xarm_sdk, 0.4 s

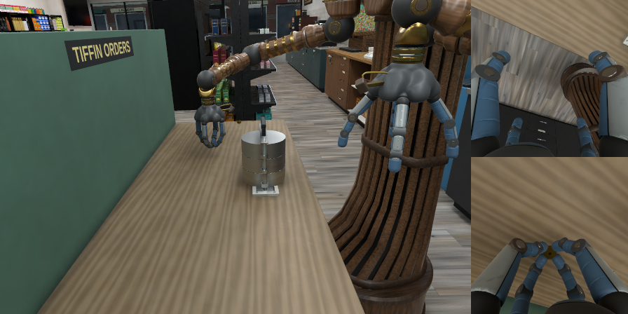R 683 -245 57, 0 0 -100, 54 84 0, 21, tips 0 -19 178, 20 0 179, 1 21 178, -20 0 178. L 377 538 278, 0 0 -100, 79 -61 0, 195, tips 0 110 179, 110 0 179, 0 -110 179, -110 0 179. Base. Camera 863 1109 537, -19 -91 -38, -97 23 -5
right.set_servo_cartesian([683.4, -244.8, 57.0, 179.8, 0.1, 147.2])
right.set_gripper_position(90)
right.move_thumb(0.0, -18.8, 178.3)
right.move_index(20.2, 0.1, 179.1)
right.move_middle(0.5, 21.5, 177.7)
right.move_ring(-20.0, 0.4, 178.4)
left.set_servo_cartesian([377.3, 538.4, 277.8, -180.0, 0.1, 52.6])
left.set_gripper_position(850)
left.move_thumb(0.0, 109.7, 178.8)
left.move_index(109.8, 0.0, 178.8)
left.move_middle(0.0, -109.8, 178.8)
left.move_ring(-109.8, 0.0, 178.8)
base.move(0.0, 0.0, 0.0)

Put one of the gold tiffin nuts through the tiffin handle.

right.set_servo_cartesian([644.5, -194.4, 115.8, 179.9, 0.2, 165.6])
right.set_gripper_position(27)
right.move_thumb(0.0, 0.1, 167.3)
right.move_index(-9.7, -0.1, 160.1)
right.move_middle(0.1, -5.4, 160.8)
right.move_ring(8.4, -0.5, 160.3)
left.set_servo_cartesian([377.2, 538.4, 277.8, -179.9, 0.1, 52.6])
